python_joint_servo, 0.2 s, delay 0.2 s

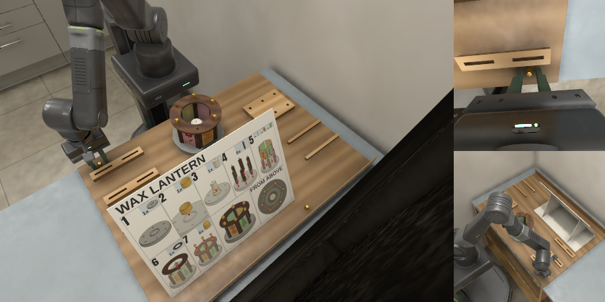R joints 45 44 94 0 41 -45, 346 -375 26, 0 0 -100, 0 -100 0, 28. Torso joints 462. Base. Camera 944 -339 760, -44 35 -83, 61 79 1
arm.servo_j([0.779, 0.776, 1.649, -0.003, 0.713, -0.780])
arm.gripper.move(0.028)
torso.move(0.462)
base.move(0.000, 0.000, 0.000)

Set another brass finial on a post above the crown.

arm.servo_j([0.778, 0.776, 1.647, -0.002, 0.717, -0.779])
arm.gripper.move(0.008)
